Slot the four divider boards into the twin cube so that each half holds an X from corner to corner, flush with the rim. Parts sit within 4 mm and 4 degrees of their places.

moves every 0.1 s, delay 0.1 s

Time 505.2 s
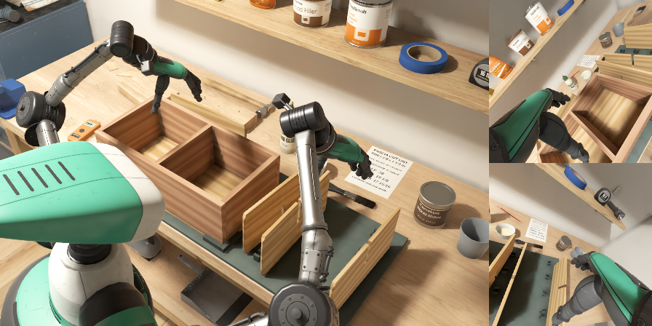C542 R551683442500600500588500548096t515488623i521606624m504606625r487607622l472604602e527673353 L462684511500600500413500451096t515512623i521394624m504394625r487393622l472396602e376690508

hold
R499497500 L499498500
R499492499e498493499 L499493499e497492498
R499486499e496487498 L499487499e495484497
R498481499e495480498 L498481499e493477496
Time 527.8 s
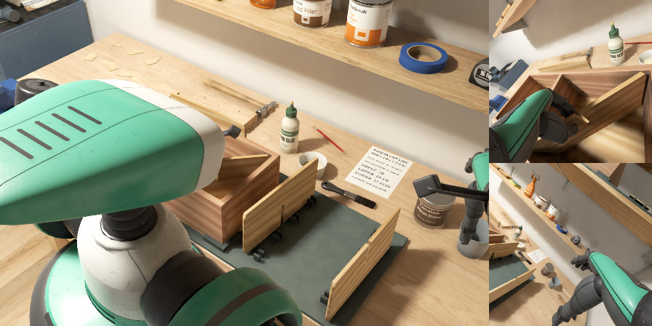C542 R589638380510594532531466589096t515488623i521606624m504606625r487607622l472604602e564659284 L480727503511599504510503401008t514466624i523442626m506443625r490457556l478458551e394657471

L507463497t500505500i500493500m500494500r500501501l500501501
L514457495500502500500t501511500i500488500m500489500r500501502
L521466493500511501500t501512500i500486500m500487500r500502506l501502505
L524481493501520501500r500501504l501501504e504495503
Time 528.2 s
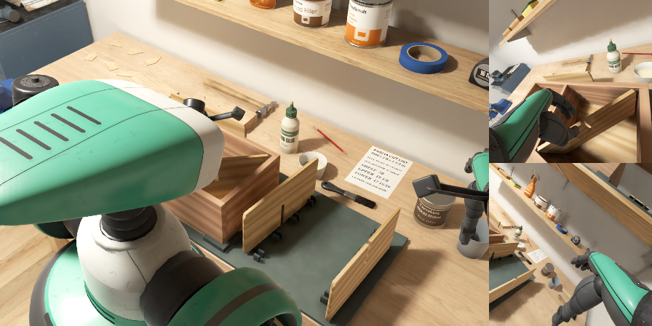C542 R589638380510594533531466589096t515488623i521606624m504606625r487607622l472604602e564659284 L485712501511599504504504400028t514475624i523431626m506432625r490458558l478460552e395656472

L523490494501527501500r500501507
L521494494501530501500i500499500r500501505l501501503
L519497494501531501500
L519498494502532500500l501501503
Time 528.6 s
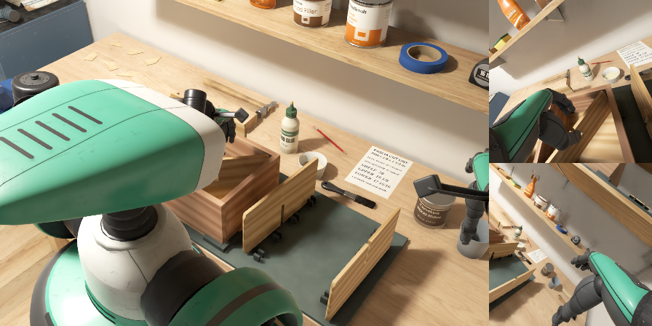C542 R589638380510594533531466589096t515488623i521606624m504606625r487607622l472604602e564659284 L495709498509600501463505407037t514479624i523427626m506427625r490460565l479461557e395654472

L520499494502532500500r500500501l500500502
L520499494501532500500
L521500495501532501500
L521500495501532501500
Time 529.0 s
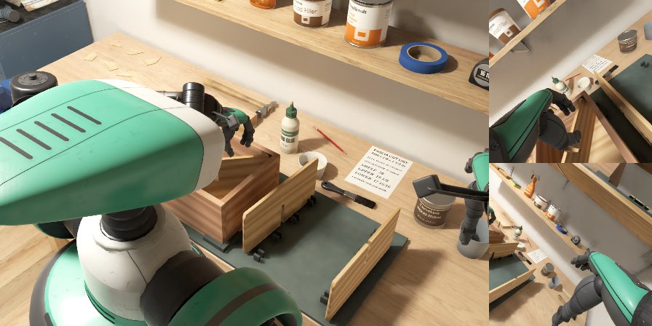C542 R589638380510594533531466589096t515488623i521606624m504606625r487607622l472604602e564659284 L503709496508600499424505435037t514479624i523427626m506427625r490460566l479461559e395654472

L521499494501532500500
L520499494501531500500
L520500494501531500500
L521500494502532500500e523502509
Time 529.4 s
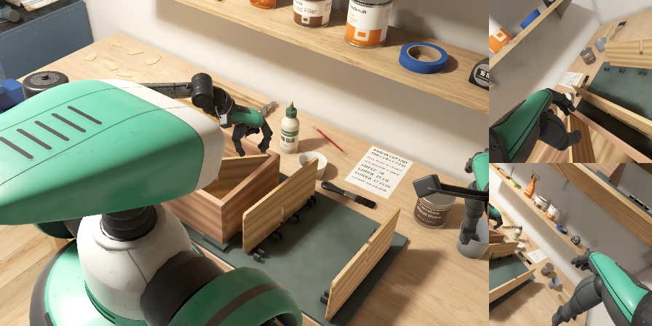C542 R589638380510594533531466589096t515488623i521606624m504606625r487607622l472604602e564659284 L512708493505600498403505476037t514479624i523427626m506427625r490460566l479461559e402656475

L521500494502532501500
L520500494502532501500
L520502494501532501500
L520502494501531501500
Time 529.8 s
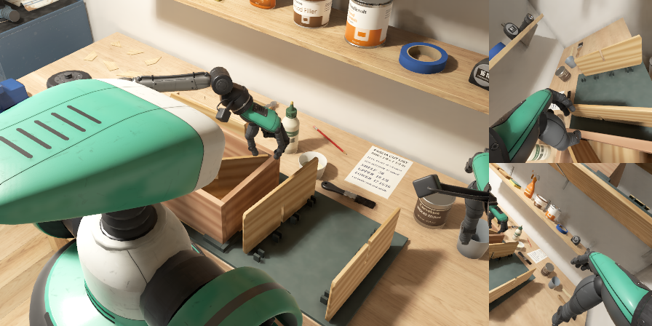C542 R589638380510594533531466589096t515488623i521606624m504606625r487607622l472604602e563659284 L520709491503600498403503523037t514479624i523427626m506427625r490460566l479461559e415658479

L520504493502531501500
L520506494502531500500
L521510494501526501500
L521514494501519501500
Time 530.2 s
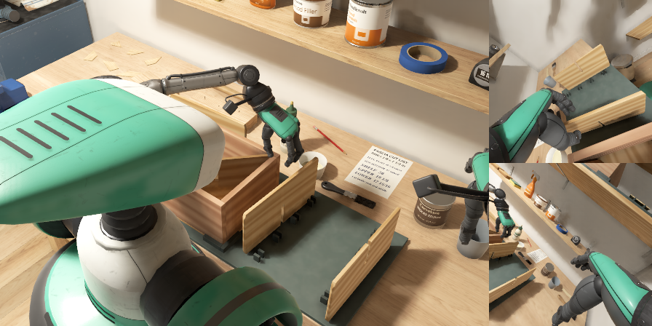C542 R589638380510594532531466589096t515488623i521606624m504606625r487607622l472604602e563659284 L529712488500600499421501561037t514479624i523427626m506427625r490460566l479461559e432662480

L515518495501510500500
L508519497e510504498
L502512499
L500504500
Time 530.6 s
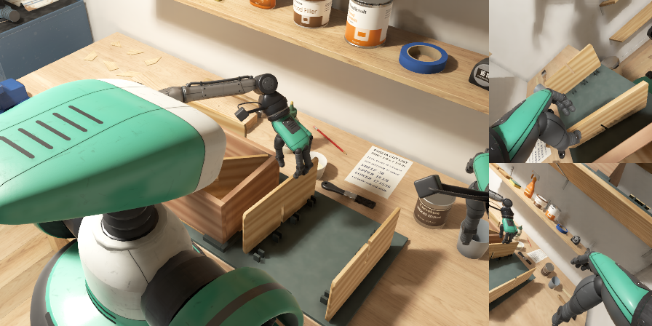C542 R590638380510594532531466589096t515488623i521606624m504606625r487607622l472604602e563659284 L533719486500600499427501568037t514479624i523427626m506427625r490460566l479461559e439665479

hold
hold
L501509499501500500500t501497500i500504500m500502500
L501519498t501495500i500506500m500505500
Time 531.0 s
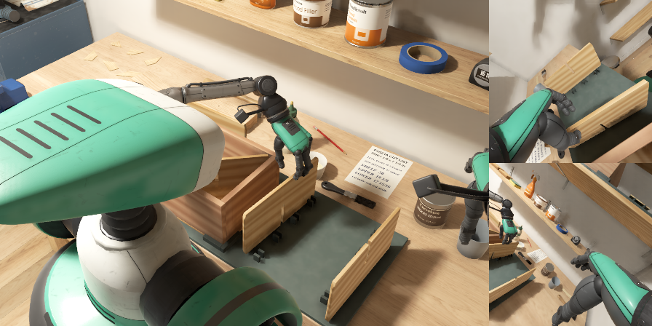C542 R589638380510594533531466589096t515488623i521606624m504606625r487607622l472604602e563659284 L533720486500600500427500568036t515479624i523427626m506427625r490460566l479461559e439665479

L501524498i500506500
L500522500t500496500i500506500m500505500
L500518501t500496500i500506500m500505500
L500513500t500496500i500506500m500505500
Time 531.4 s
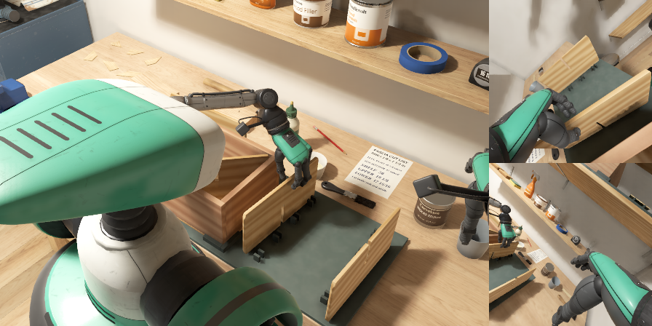C542 R589638380510594533531466589096t515488623i521606624m504606625r487607622l472604602e563659284 L534730486500600500427500568024t515474624i523435626m506434625r490460566l479461559e440669478

L500506499t500496500i500506499m500505500
Lt500496500i500506499m500505500
Lt500496500i500506500m500505500
Lt500496500m500505500
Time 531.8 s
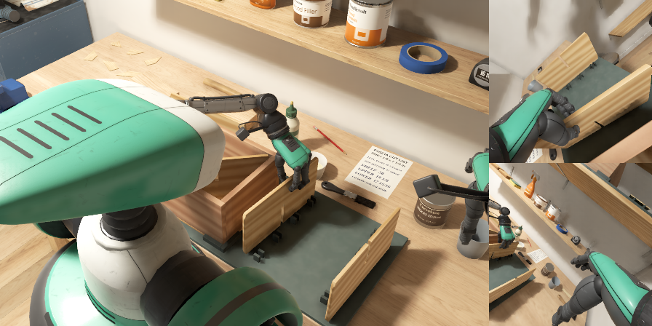C542 R589638380510594533531466589096t515488623i521606624m504606625r487607622l472604602e563659284 L534731486500600500427500568012t515469624i524442625m506440625r490460566l479461559e441670477

Lt500496500i500504500m500505500
Lt499495500i500506500m500505500
L500500500t499499500i500501500m500505500
Lm500505500
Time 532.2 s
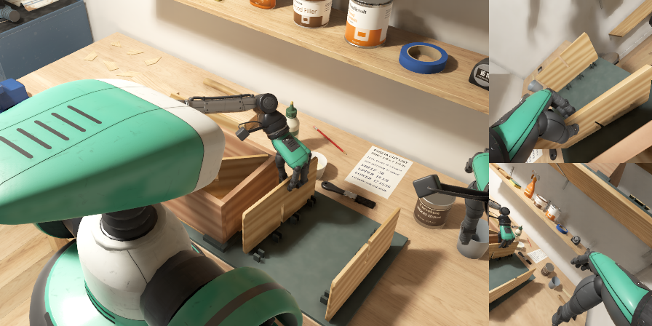C542 R589638380510594533531466589096t515488623i521606624m504606625r487607622l472604602e563659284 L534731486500600500427500568006t515467625i524446627m506445626r490460566l479461559e441670477

Lt500494498i499504498m500501499
Lt501487496i499507498m500503498r500500498l500499498
Lt502481494i498510497m500505496r500500497l501500497
Lm500507496l501499497
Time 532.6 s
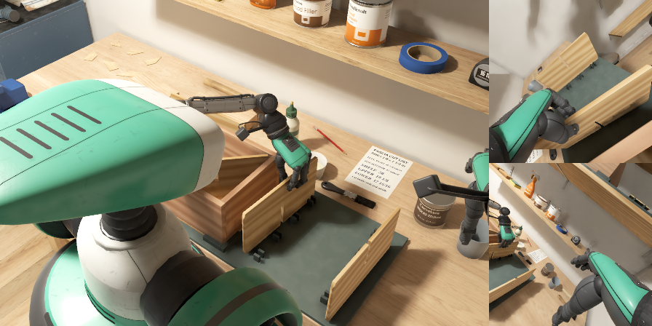C542 R589638380510594533531466589096t515488623i521606624m504606625r487607622l472604602e563659284 L534731486500600500427500568004t515466624i524446626m506446625r490460564l479461558e441670477

Li497510496r500500497l501499498
L500499500r500500497l501500498
L500492500l500500498
L500484500r500500497l500500498
L500473500
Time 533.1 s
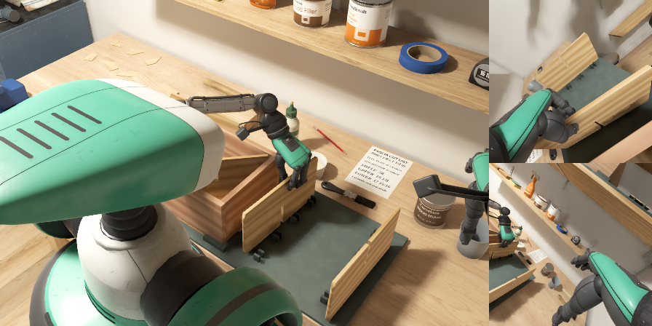C542 R589638380510594533531466589096t515488623i521606624m504606625r487607622l472604602e563659284 L534729486500600500427500568004t515465625i523447626m507446625r490460561l479460554e440669478

L500464500r500499497l500499498e496485504
L499453500e497481505
L499446499e500479505
L499441500m499506497r500499498l500499499e501477504
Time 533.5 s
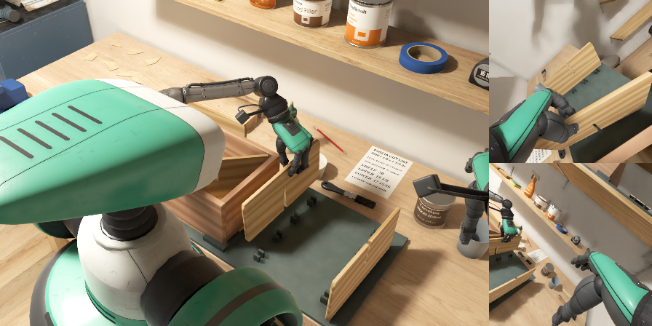C542 R589638380510594532531466589096t515488623i521606624m504606625r487607622l472604602e564659284 L534713486500600501427500568004t515465625i523447626m507446625r490459558l479459552e439661480

L497441501e501477503
L488444505500499500500
L477452509499496500500r499499499
L466467515499487500500
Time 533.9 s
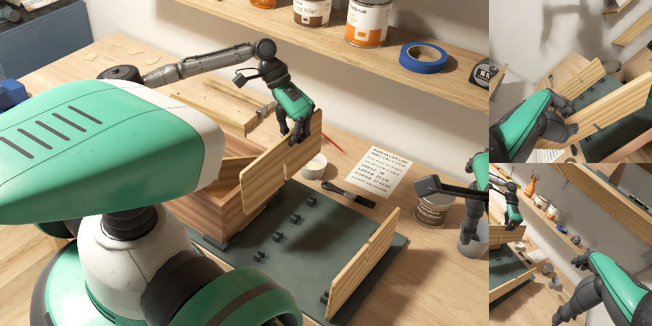C542 R590638380510594533531466589096t515488623i521606624m504606625r487607622l472604602e564659284 L530689487501600501426500567004t515465625i523447626m507446625r490458556l478459551e435653481

L459481518499478500500
L455492520498474500500
L454497520498473500500
L455499520498473500500
